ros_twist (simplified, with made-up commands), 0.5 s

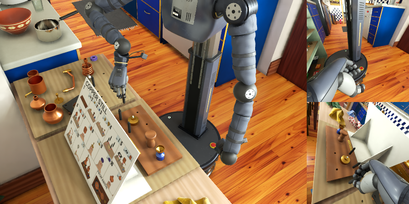R 424 -89 907, -1 -1 -100, 85 52 -1, 3, tips 15 38 124, 25 57 125, 6 54 125, -10 42 56, -22 42 51. L 113 367 584, -58 21 -79, 33 94 1, 37, tips 15 -21 124, 21 -72 126, 4 -73 125, -13 -73 121, -28 -75 109. Base. Camera 1017 637 1758, -53 -48 -70, -67 74 0

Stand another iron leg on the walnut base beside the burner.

right_twist: {linear: {x: -0.024, y: 0.129, z: -0.020}, angular: {x: 0.00, y: -0.01, z: -0.08}}
right_gripper: {position: 0.000}
right_thumb: {thumb_x: 0.000, thumb_y: 0.000, thumb_z: 0.000}
right_index: {index_x: -0.001, index_y: -0.003, index_z: -0.001}
right_middle: {middle_x: 0.000, middle_y: 0.000, middle_z: 0.000}
right_ring: {ring_x: -0.001, ring_y: 0.002, ring_z: -0.001}
right_little: {little_x: 0.000, little_y: 0.000, little_z: 0.000}
left_twist: {linear: {x: 0.000, y: 0.000, z: 0.000}, angular: {x: 0.00, y: 0.00, z: 0.00}}
left_gripper: {position: 0.037}
left_thumb: {thumb_x: 0.000, thumb_y: 0.000, thumb_z: 0.000}
left_index: {index_x: 0.000, index_y: 0.000, index_z: 0.000}
left_middle: {middle_x: 0.000, middle_y: 0.000, middle_z: 0.000}
left_ring: {ring_x: 0.000, ring_y: 0.000, ring_z: 0.000}
left_little: {little_x: 0.000, little_y: 0.000, little_z: 0.000}
cmd_vel: {linear: {x: 0.000, y: 0.000}, angular: {z: 0.000}}
